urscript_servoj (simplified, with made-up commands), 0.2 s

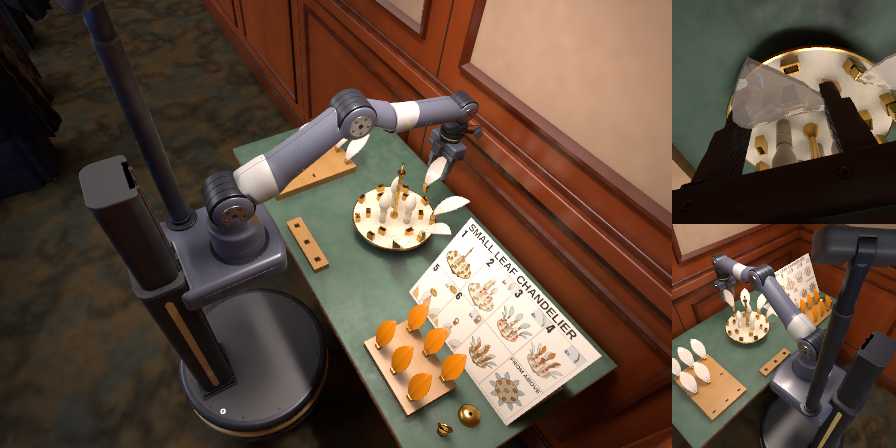R joints 5 69 28 0 90 -4, 694 -56 170, -11 1 -99, -2 -100 -1, 55. Torso joints 559. Base. Camera -55 -752 1096, 31 55 -78, 88 -48 1
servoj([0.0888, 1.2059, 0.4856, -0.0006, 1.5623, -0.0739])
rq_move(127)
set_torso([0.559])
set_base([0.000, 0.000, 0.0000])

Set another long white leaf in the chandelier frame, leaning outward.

servoj([0.0968, 1.2315, 0.4501, -0.0050, 1.5653, -0.0814])
rq_move(185)
set_base([0.000, 0.000, -0.0001])
